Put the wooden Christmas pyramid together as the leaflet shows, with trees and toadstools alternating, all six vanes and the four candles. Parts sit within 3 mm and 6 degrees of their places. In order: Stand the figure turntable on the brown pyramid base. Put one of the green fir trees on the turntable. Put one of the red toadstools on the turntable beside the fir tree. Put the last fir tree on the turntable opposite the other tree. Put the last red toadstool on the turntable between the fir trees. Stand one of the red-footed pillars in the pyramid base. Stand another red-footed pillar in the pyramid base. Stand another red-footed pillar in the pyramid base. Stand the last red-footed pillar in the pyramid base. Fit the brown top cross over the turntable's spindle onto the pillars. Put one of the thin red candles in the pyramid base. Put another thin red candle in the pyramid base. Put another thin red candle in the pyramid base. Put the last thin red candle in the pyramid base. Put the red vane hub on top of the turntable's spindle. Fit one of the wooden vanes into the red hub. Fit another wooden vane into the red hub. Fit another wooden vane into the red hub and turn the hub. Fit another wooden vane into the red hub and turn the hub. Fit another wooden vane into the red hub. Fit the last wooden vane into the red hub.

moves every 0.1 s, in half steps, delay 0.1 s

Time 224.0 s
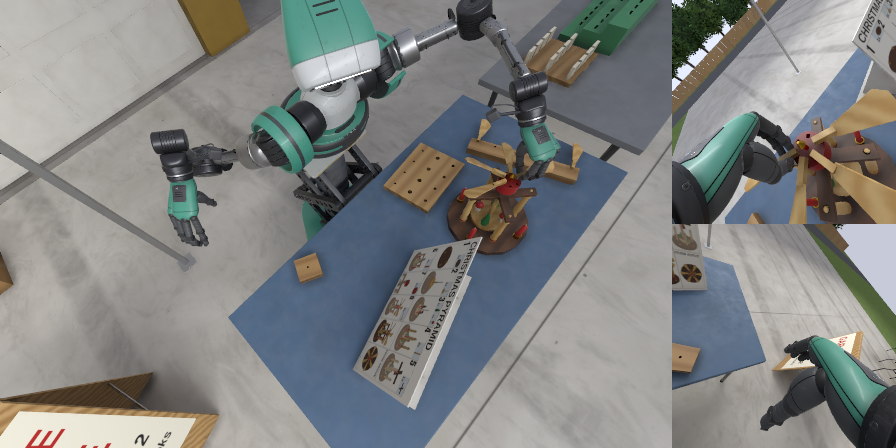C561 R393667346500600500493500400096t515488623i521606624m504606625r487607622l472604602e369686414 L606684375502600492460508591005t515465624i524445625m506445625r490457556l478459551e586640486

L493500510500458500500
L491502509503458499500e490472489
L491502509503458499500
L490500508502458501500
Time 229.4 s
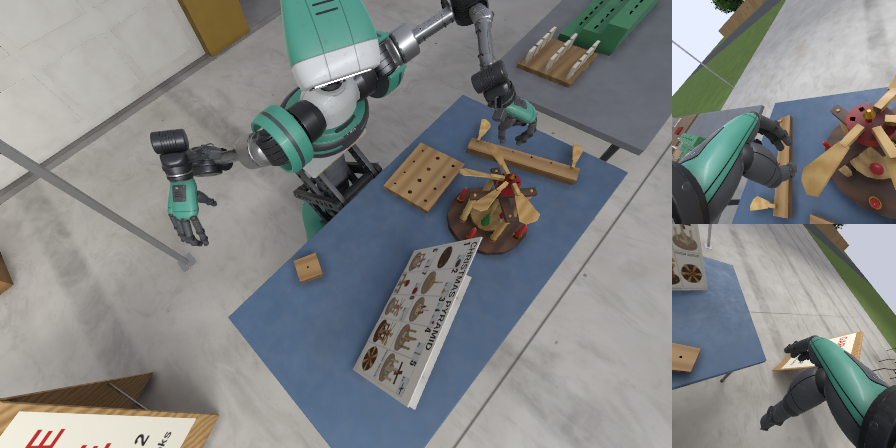C561 R393667346500600500493500400096t515488623i521606624m504606625r487607622l472604602e369686414 L606683406503600497401504517025t515473624i524433626m506433626r490459566l479461559e583636498

L511552600500534504500
L513558601500532504500
L512562598500526504500
L509564595501518503500
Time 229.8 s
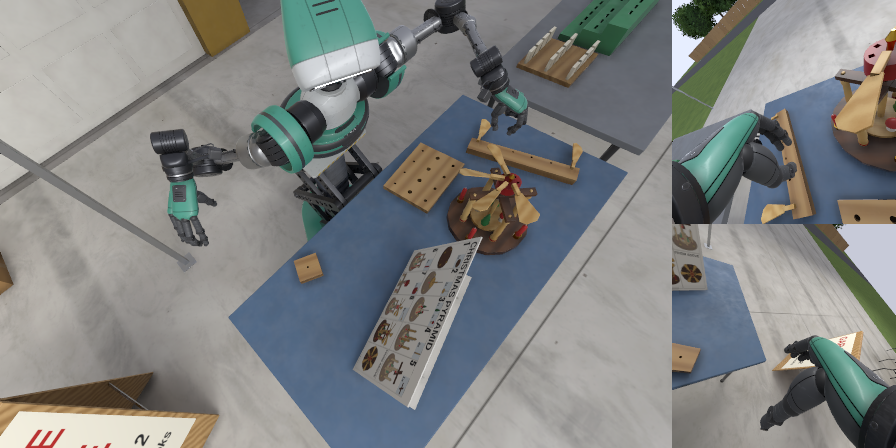C561 R393667346500600500493500400096t515488623i521606624m504606625r487607622l472604602e369686414 L608695429499600496410501543025t515473624i524433626m506433626r490459566l479461559e573663528

L507568591
L505574586
L503582579e419566546
L503590570e421556538
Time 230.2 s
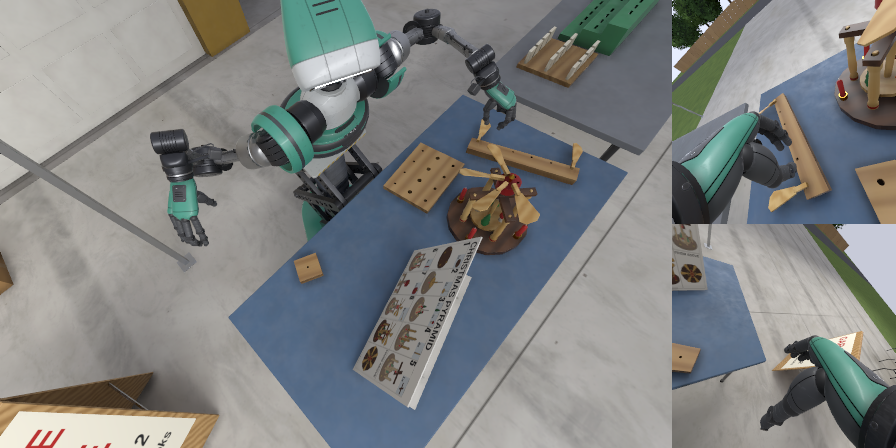C561 R393667346500600500493500400096t515488623i521606624m504606625r487607622l472604602e369686414 L609709447498600497412500548025t515473624i524433626m506433626r490459566l479461559e557678540

L503590552e434540529
L502586534e459512518
L501564516e482492511
L501538507e497482507
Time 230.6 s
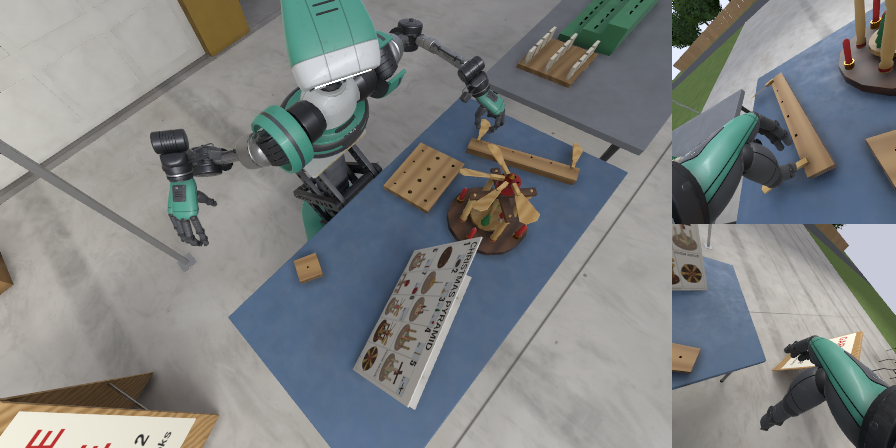C561 R393667346500600500493500400096t515488623i521606624m504606625r487607622l472604602e369686414 L610725456498600497412500548025t515473624i524433626m506433626r490459566l479461559e548683544

L500512500
hold
L500500500
hold
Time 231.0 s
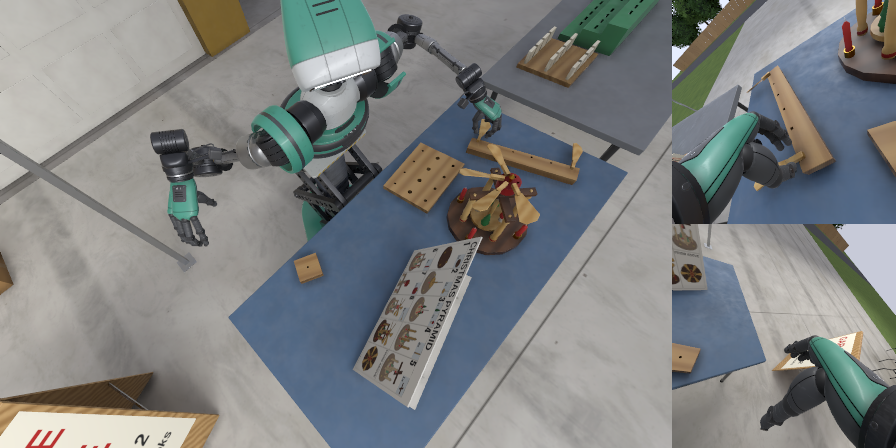C561 R393668346500600500493500400096t515488623i521606624m504606625r487607622l472604602e369686414 L610730457498600497412500547025t515473624i524433626m506433626r490459566l479461559e548681545

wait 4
L498498499
hold
hold
L500502500i500502500m500501500
L500510500499500502500t500496500i500506500m500506500
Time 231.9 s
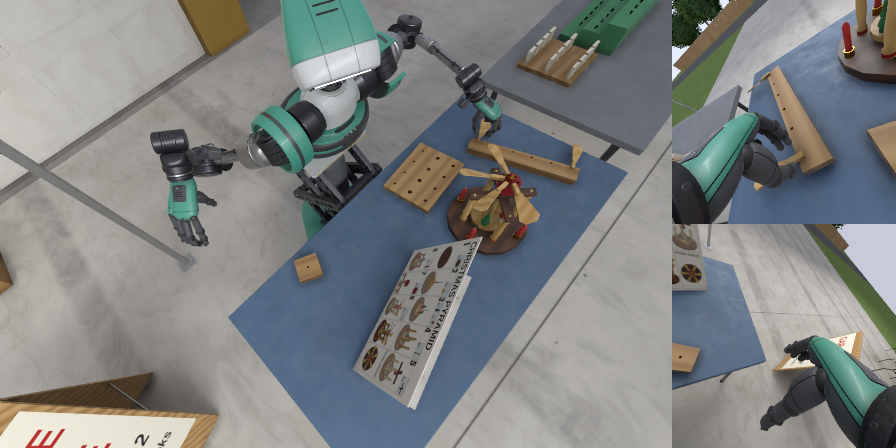C561 R393668346500600500493500400096t515488623i521606624m504606625r487607622l472604602e369686414 L610730457498600497412500547025t515473624i524433626m506433626r490459566l479461559e548681545

L498522499i500506500e504490500
L498528499t500496500i500506500m500506500e506484501
L498528499t500496500i500506500m500506500e506484501
L500518500t500496500i500506499m500506499e504490500
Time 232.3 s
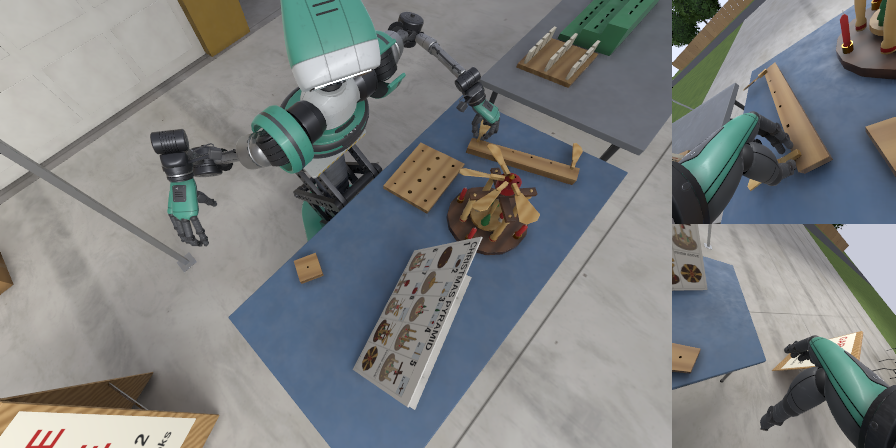C561 R393667346500600500493500400096t515488623i521606624m504606625r487607622l472604602e369686414 L609734457497600497412499547014t515469624i524440626m506440626r490459566l479461559e548679545

Lt500496500i500507499m500506499
Lt500496500i500503500m500503500
Lt500497499i499502499m500501499
Lt501491497i498504498m500503498r500500498l500499498
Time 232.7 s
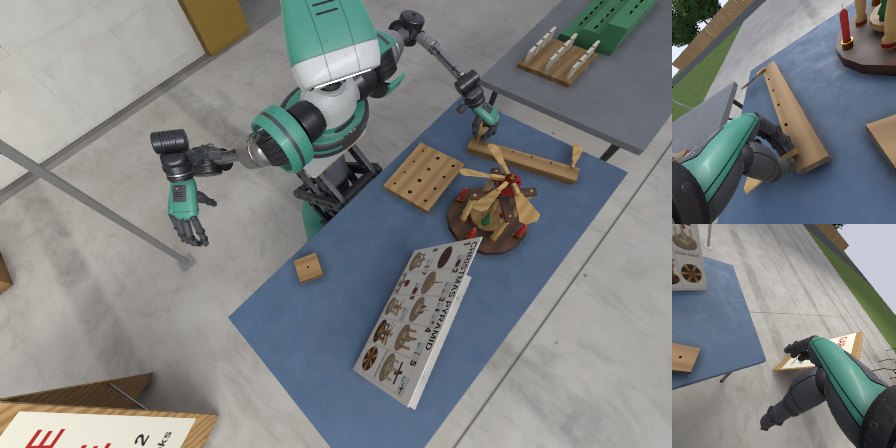C561 R393668346500600500493500400096t515488623i521606624m504606625r487607622l472604602e369686414 L609736457497600497412499547007t515467625i525444626m506444626r490459566l479461559e549678545

Lt501486495i498506497m500506497r500500497l500500497
Lm500506497r500500497l501500497
Lt501487496i499508498m500507497r500500497l501500497
Lr500500497
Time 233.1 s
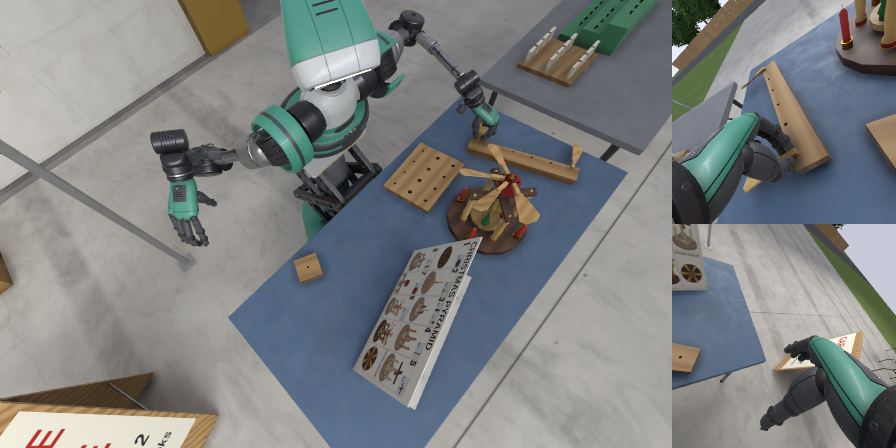C561 R393668346500600500493500400096t515488623i521606624m504606625r487607622l472604602e369686414 L609736457497600497412499547005t515465624i524444625m506444625r490459562l479461556e549678545

Li498508497m499507497l500500498
Lr500499497l500500498
hold
L500492500r500499497l500499498
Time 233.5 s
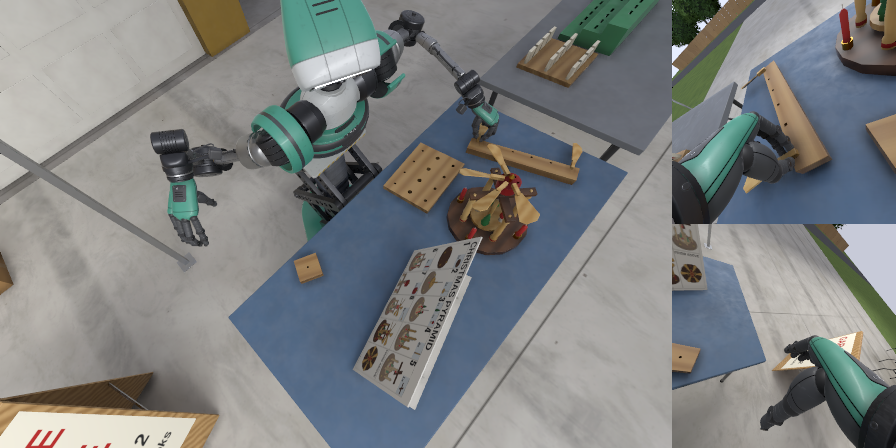C561 R393668346500600500493500400096t515488623i521606624m504606625r487607622l472604602e369686414 L609736457497600497412499547005t515465624i523445625m506445625r490459559l479461554e549678545

L502478501
L501464498
L501458494500502500500t501486495r500499499l500499499
L500448476500506500500
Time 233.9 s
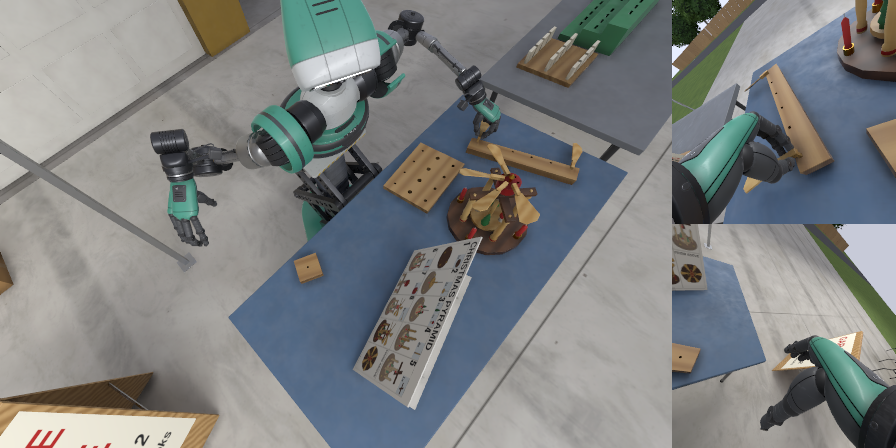C561 R393667346500600500493500400096t515488623i521606624m504606625r487607622l472604602e369686414 L610731456497600497412499547005t515465624i523445625m506445625r490458557l478460552e549678545

L503436451501508498500e547490475
L505426427501512498500
L505424417503514497500
L503426411503516497500
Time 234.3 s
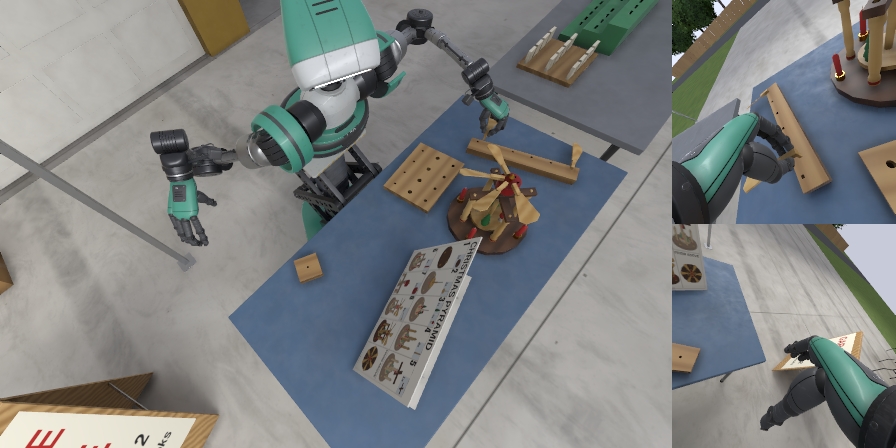C561 R393667346500600500493500400096t515488623i521606624m504606625r487607622l472604602e369686414 L611716444498600498416500554005t515465624i523445625m506445625r490458556l478459551e561673538

L502428409502516496500
L502428409500516496500
L502430409502516496500
L501432408502516496500
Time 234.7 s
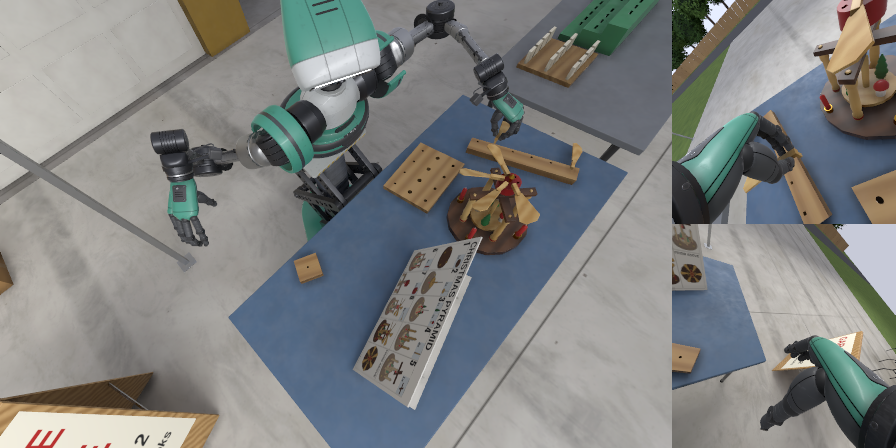C561 R393667346500600500493500400096t515488623i521606624m504606625r487607622l472604602e369686414 L611704428501600499422501562005t515465624i523445625m506445625r490458556l478459551e572664529

L498434404500518496500
L493436404500518496500
L491438405500516496500e528438416
L487438404500514496500e521440415
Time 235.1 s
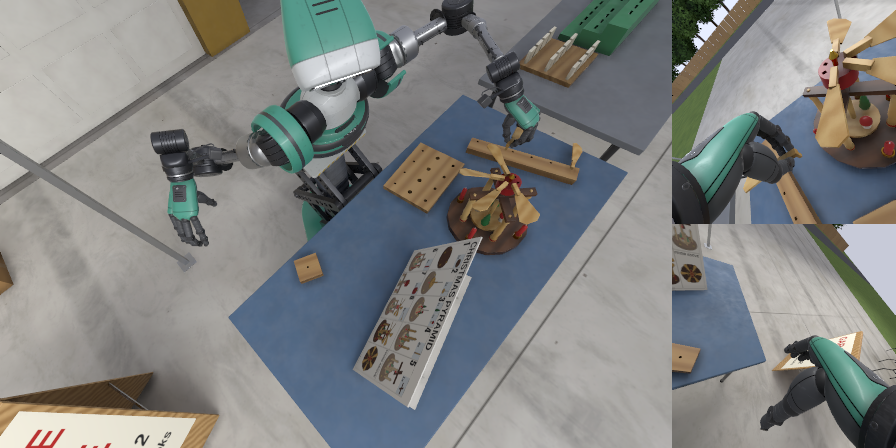C561 R393667346500600500493500400096t515488623i521606624m504606625r487607622l472604602e369686414 L611691409503600500430502571005t515465624i523445625m506445625r490458556l478459551e582653513

L483438404500514496500e515446414
L477442401500512496500e511454410
L476448403500508496500e502454409
L478464415499504497500
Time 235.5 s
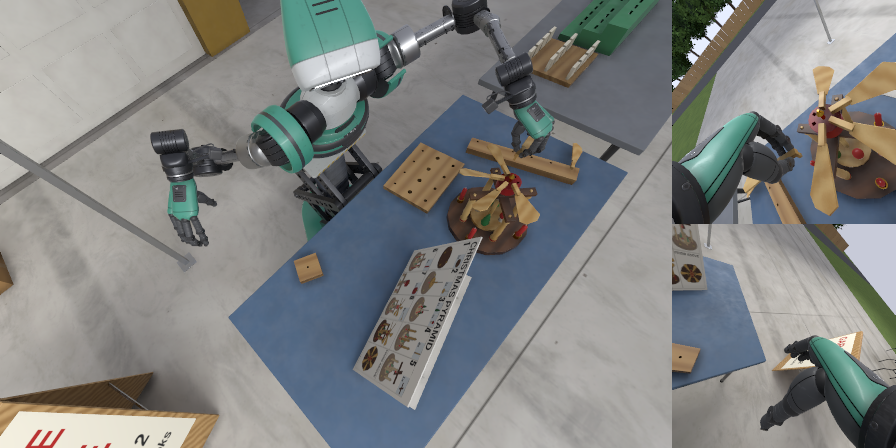C561 R393668346500600500493500400096t515488623i521606624m504606625r487607622l472604602e369686414 L607679389506600501436503577005t515465624i523445625m506445625r490458556l478459551e585641495

L485486438
L490506465
L497508483
L499502493
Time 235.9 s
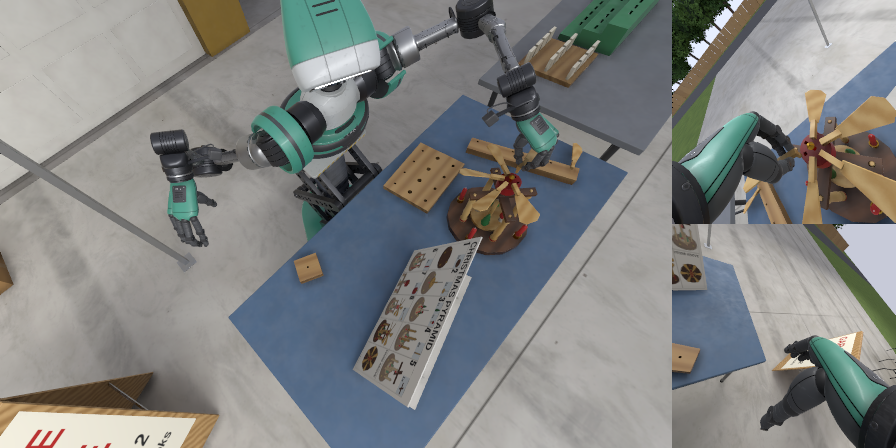C561 R393668346500600500493500400096t515488623i521606624m504606625r487607622l472604602e369686414 L604677377506600501437503578005t515465624i523445625m506445625r490458556l478459551e585637482

L500500496
hold
hold
hold
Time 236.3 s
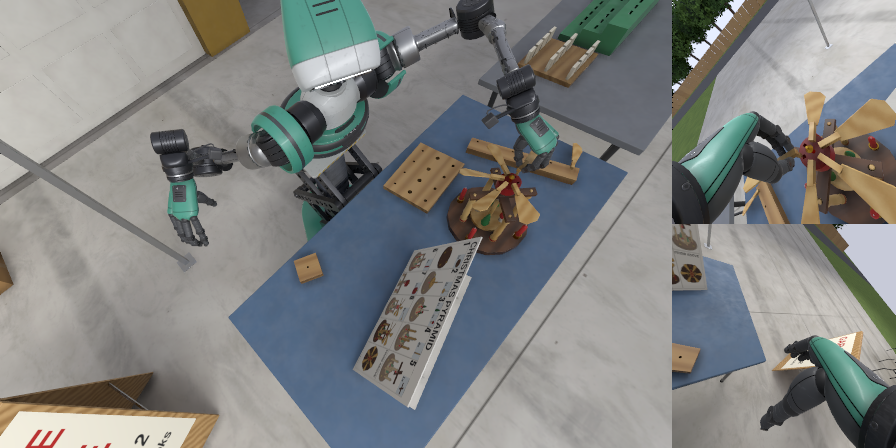C561 R393668346500600500493500400096t515488623i521606624m504606625r487607622l472604602e369686414 L604677377506600500437504578005t515465624i523445625m506445625r490458556l478459551e585637481

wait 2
Li499506498l500499500
L500504500498502504500
L500508500497504505500
L500510500
L500508500499502502500
